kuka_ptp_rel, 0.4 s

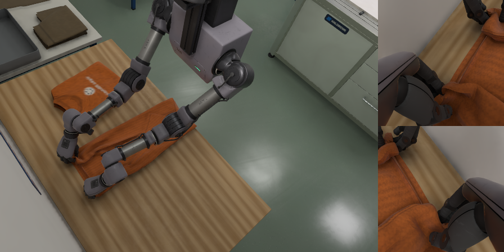R joints 35 -12 49 8 -55 -28, 641 -97 17, -6 2 -100, 87 50 -4, 7, tips 15 31 124, 21 53 126, 5 55 125, -12 56 122, -31 62 110. L joints 35 -12 49 8 -54 -28, 642 90 18, -4 -3 -100, -87 50 2, 9, tips 15 -33 124, 21 -57 126, 5 -58 126, -11 -55 122, -30 -55 109. Torso joints 524. Base. Camera 792 592 1362, -45 -31 -84, -75 65 16

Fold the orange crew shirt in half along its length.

R: PTP_REL {A1 -0.09, A2 0.03, A3 0.02, A4 0.05, A5 0.07, A6 -0.06}
R: GRIP(0.0)
R: SET_thumb({thumb_x 0.5, thumb_y 5.0, thumb_z 0.1})
R: SET_index({index_x 0.5, index_y -2.7, index_z -1.3})
R: SET_middle({middle_x 0.0, middle_y -6.2, middle_z 0.1})
R: SET_ring({ring_x 0.5, ring_y -6.0, ring_z 0.1})
R: SET_little({little_x 1.7, little_y -8.2, little_z -0.1})
L: PTP_REL {A1 -0.16, A2 -0.06, A3 0.22, A4 -0.08, A5 -0.07, A6 0.03}
L: GRIP(0.0)
L: SET_thumb({thumb_x -0.1, thumb_y -5.4, thumb_z -0.7})
L: SET_index({index_x -0.4, index_y 6.0, index_z -0.4})
L: SET_middle({middle_x 0.0, middle_y 6.2, middle_z -0.5})
L: SET_ring({ring_x 1.5, ring_y 5.1, ring_z 0.2})
L: SET_little({little_x 1.0, little_y 4.5, little_z 0.1})
